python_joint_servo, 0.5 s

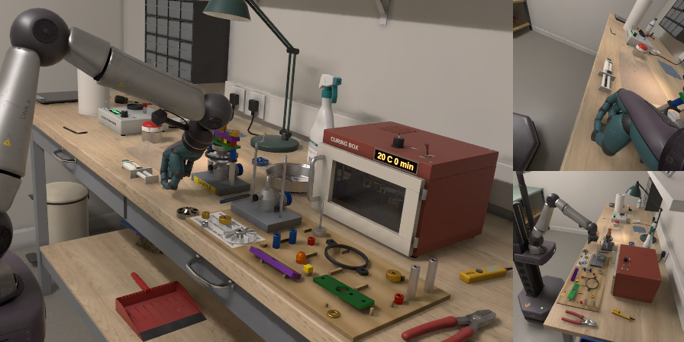R joints -33 30 -42 91 55 84 -97, 479 131 19, -24 0 -97, 18 98 -5, 0, tips 18 38 106, 19 52 108, 7 44 64, -10 43 57, -22 41 52. Torso joints 520. Base. Camera -73 -907 456, 58 75 -31, 80 -59 7
arm.servo_j([-0.570, 0.525, -0.735, 1.588, 0.960, 1.465, -1.697])
arm.gripper.move(0.000)
arm.move_thumb(0.018, 0.038, 0.106)
arm.move_index(0.019, 0.052, 0.108)
arm.move_middle(0.007, 0.044, 0.064)
arm.move_ring(-0.010, 0.043, 0.057)
arm.move_little(-0.022, 0.041, 0.052)
torso.move(0.520)
base.move(0.000, 0.000, 0.000)

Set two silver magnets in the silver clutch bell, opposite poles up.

arm.servo_j([-0.514, 0.615, -0.665, 1.554, 1.008, 1.531, -1.759])
arm.move_thumb(0.018, 0.039, 0.106)
arm.move_index(0.019, 0.050, 0.107)
arm.move_middle(0.007, 0.044, 0.063)
arm.move_little(-0.021, 0.041, 0.052)
